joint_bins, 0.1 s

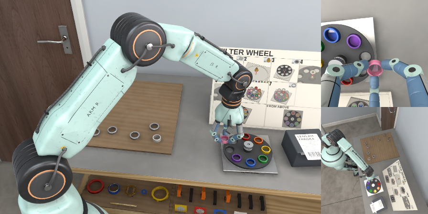R joints 58 39 86 8 52 -116, 285 -484 76, 0 1 -100, 61 79 1, 26, tips 0 -20 146, 18 11 146, -19 10 146. Torso joints 281. Base. Camera -483 -313 829, 78 5 -63, 5 -100 -2

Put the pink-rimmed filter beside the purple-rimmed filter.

129 130 124 128 130 127 19 128 128 128 128 128 128 128 128 128 128 128 128 128
